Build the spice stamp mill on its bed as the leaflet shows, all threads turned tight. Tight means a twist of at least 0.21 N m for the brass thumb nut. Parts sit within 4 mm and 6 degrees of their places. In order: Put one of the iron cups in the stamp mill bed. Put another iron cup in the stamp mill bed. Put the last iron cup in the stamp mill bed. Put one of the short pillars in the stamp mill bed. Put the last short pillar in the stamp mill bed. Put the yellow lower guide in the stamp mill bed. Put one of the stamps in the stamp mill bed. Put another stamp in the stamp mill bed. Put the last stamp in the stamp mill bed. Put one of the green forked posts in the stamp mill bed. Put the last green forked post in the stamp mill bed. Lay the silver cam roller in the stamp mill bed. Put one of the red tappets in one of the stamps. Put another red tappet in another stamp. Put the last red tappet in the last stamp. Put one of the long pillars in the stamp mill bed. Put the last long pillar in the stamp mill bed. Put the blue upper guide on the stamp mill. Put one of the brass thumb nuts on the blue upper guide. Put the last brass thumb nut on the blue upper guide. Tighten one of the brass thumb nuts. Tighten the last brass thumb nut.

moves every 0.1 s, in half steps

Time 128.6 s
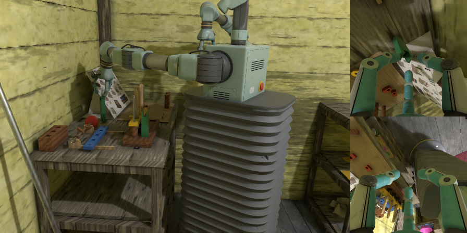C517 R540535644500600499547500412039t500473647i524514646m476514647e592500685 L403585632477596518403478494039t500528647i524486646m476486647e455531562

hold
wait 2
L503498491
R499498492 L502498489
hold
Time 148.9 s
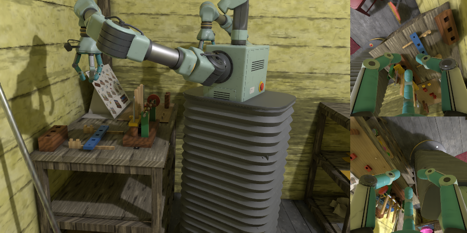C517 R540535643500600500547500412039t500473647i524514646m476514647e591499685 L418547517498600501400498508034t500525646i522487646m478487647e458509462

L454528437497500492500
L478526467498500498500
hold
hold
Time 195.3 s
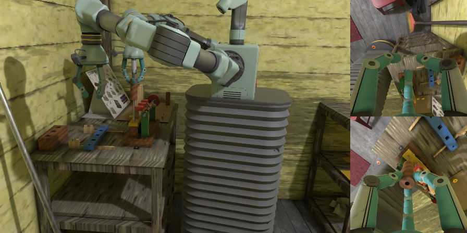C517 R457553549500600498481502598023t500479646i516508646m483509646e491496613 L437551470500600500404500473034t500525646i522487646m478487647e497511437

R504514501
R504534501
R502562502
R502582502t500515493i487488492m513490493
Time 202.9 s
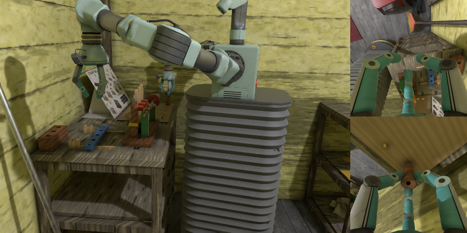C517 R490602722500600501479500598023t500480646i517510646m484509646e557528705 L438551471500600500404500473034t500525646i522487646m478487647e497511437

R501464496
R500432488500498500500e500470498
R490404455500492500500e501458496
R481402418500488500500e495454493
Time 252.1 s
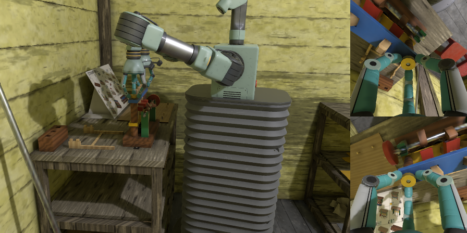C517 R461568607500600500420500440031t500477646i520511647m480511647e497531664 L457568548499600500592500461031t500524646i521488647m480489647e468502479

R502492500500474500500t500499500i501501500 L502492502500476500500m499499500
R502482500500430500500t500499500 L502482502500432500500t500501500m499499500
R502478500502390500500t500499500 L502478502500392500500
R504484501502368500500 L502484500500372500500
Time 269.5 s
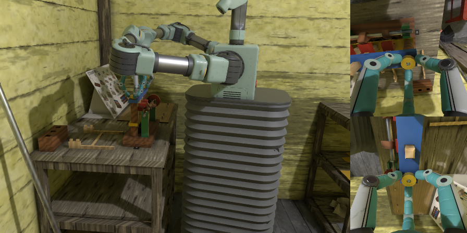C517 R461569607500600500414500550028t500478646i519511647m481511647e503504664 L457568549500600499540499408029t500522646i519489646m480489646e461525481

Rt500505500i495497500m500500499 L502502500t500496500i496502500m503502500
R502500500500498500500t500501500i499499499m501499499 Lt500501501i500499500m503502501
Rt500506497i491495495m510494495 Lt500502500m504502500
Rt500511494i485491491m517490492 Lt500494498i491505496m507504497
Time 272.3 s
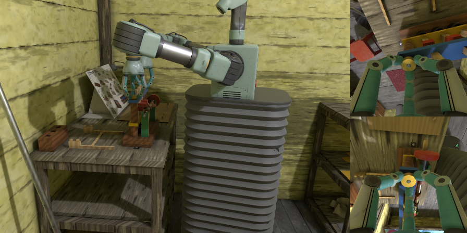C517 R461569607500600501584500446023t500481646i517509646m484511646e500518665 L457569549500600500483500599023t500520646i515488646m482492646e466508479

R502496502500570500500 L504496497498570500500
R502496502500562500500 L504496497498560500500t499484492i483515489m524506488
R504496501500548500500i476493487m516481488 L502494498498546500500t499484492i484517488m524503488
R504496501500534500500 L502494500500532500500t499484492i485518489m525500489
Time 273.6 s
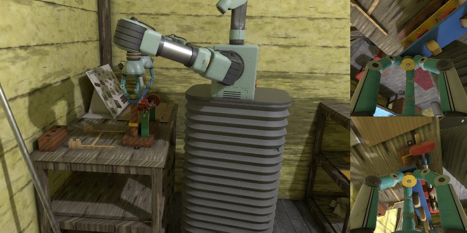C517 R461569607500600500561501421022t500481646i519507646m484508646e499521665 L458569549500600499529501596022t500519646i515487646m483494645e466506479

L502496500500570500500t499484492
L502496500500572500500t499484492
R502498500500500500500 L502498500500492500500t498484492i485524486
Lt498484492i486525486
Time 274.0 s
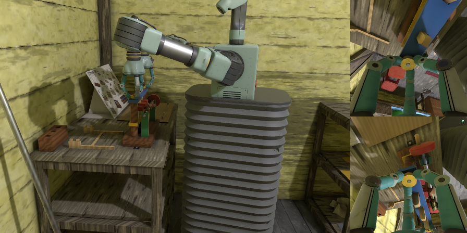C517 R461569607500600500561501421022t500481646i519508646m484508646e499521665 L458569549500600499558501581022t500519646i515487646m483494645e467505479

Rt501516492i473497486 Lt498484492
Lt498485492
Lt498485492i482521486
Rt501513494i478495489m514490492 Lt499487494i483515489m518501492
R504496499t500505498i491499497m505496497 L500496502t500495498i494507497m507500498
R504494499t500499500i501500500m499500500 L500492502t500501500i501500500m499500500
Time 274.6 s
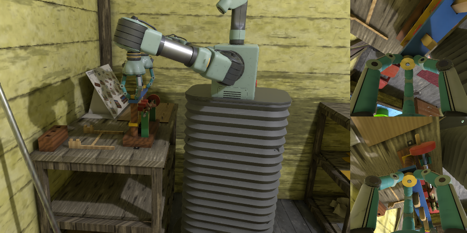C517 R461569607500600500561501421024t500481646i520508646m483509646e499521665 L458569548500600499544501590023t500519646i519489647m484492646e466506479

R504474499t500498500i501501500m498501500 L500474500t500502500i502500500m499499500
R504450501t500500499i499500500m500499500 L502450500t500500499i500501500m501499500
R513418504t500500499i500501500m499500500 L511418496t500500499i501500500m501499499
R528398509t500495500i504503500m495503500 L527400489t500505500i504497500m495496500
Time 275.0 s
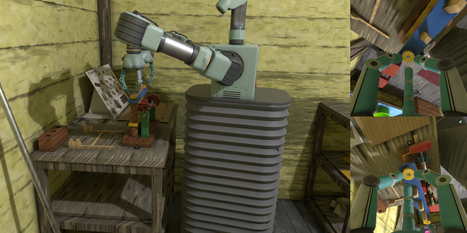C517 R462560608500600500561500421026t500479645i520509647m482509646e500517665 L458560548500600499544500590026t500521645i520489647m484491646e468501479

R556402518t500485501i511508500m487509500 L554404474t500515501i511493499m486492500
R582422528t500477501i518512500m481513500 L579422462t500522501i518489500m479488501
R591452531t500479501i517512500m481512501 L586450458t500521501i518489500m480488501
R580470526t500487500m487508500 L575468462i512493500
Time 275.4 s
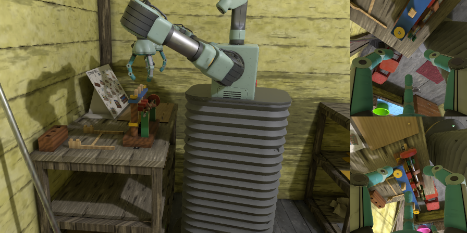C517 R475548612499600500561501421071t500455647i538521647m463521647e506507670 L471548542499600500544501590072t500544647i538478647m463479647e474494473

R550484518 L547484477
hold
L506498497
R502498500
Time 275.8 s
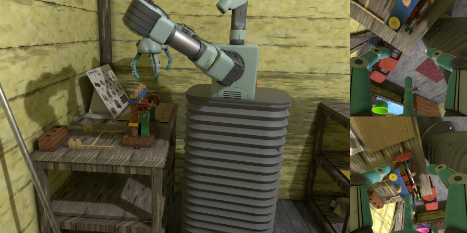C517 R479547614500600500561501421079t500452646i541523647m458524646e510507674 L474547540500600499544501590079t500547647i541476647m459476647e476493470

hold
hold
hold
hold
R502498500
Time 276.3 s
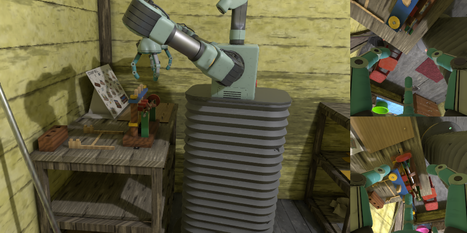C517 R479546614500600500561501421079t500452646i541523647m458524646e510507673 L475547540500600499544501590079t500547647i541476647m459476647e476493470

hold
R504498499
hold
hold
hold
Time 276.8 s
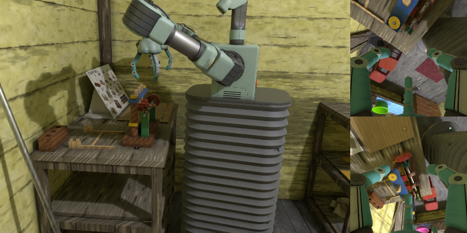C517 R479546614500600500561501421079t500452646i541523647m458524646e510507673 L475547540500600499544501590079t500547647i541476647m459476647e476493470

hold
hold
hold
hold
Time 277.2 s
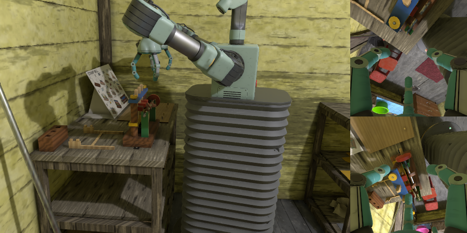C517 R479547614500600500561501421079t500452646i541523647m458524646e510507673 L475547540500600499544501590079t500547647i541476647m459476647e476493470

hold
hold
hold
hold
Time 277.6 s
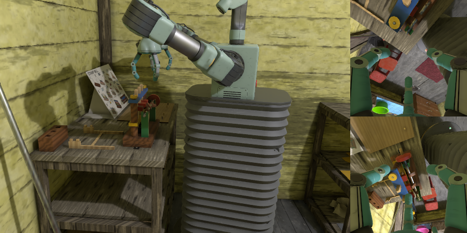C517 R479547614500600500561501421079t500452646i541523647m458524646e510507673 L475547540500600499544501590079t500547647i541476647m459476647e476493470

done
